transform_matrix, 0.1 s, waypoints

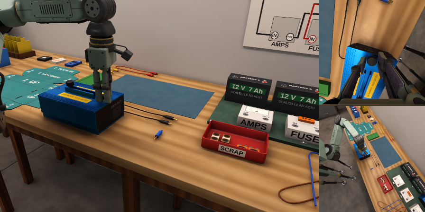R 537 -105 906, 0 1 -100, -96 -29 0, 32. Base. Camera 9 -541 1209, 80 39 -45, 45 -89 3
matrix: 0.290 -0.957 0.002 0.537 -0.957 -0.289 0.006 -0.105 -0.005 -0.003 -1.000 0.906; gripper: 0.032
base: 0.000 0.000 0.000

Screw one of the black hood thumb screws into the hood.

matrix: 0.954 -0.301 0.006 0.537 -0.301 -0.954 0.006 -0.106 0.004 -0.007 -1.000 0.906
